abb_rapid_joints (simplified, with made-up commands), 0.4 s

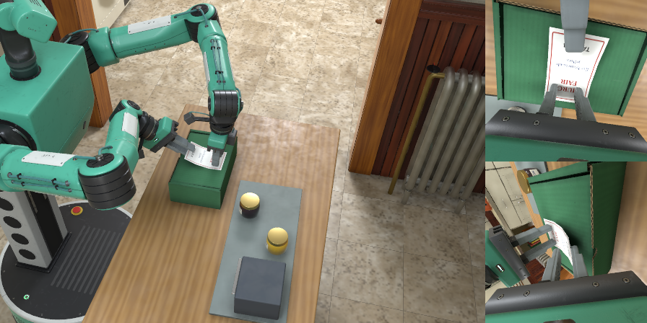R joints 111 16 -105 132 -132 81 28, 485 37 113, 75 22 -63, -64 -2 -77, 19. L joints 104 22 -99 92 109 -88 -111, 572 43 94, -10 0 -99, -1 100 0, 30. Torso joints 493. Base. Camera 853 -996 1172, -14 69 -71, 97 22 3
T_ROB_R: MoveAbsJ [110.9,16.1,-105.1,131.9,-132.4,81.3,28.1], v10, fine, tool0;
T_ROB_R: g_MoveTo 18.6;
T_ROB_L: MoveAbsJ [104.5,21.8,-99.2,92.1,108.7,-88.0,-110.7], v10, fine, tool0;
T_ROB_L: g_MoveTo 29.8;
Set_torso [492.7];
Set_base [0.0,0.0,0.0];

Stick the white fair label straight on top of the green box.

T_ROB_R: MoveAbsJ [115.9,28.2,-100.7,137.6,-120.2,77.4,20.6], v200, fine, tool0;
T_ROB_R: g_MoveTo 44.6;
T_ROB_L: MoveAbsJ [105.7,22.0,-99.9,93.5,109.8,-87.5,-109.9], v20, fine, tool0;
Set_torso [491.8];
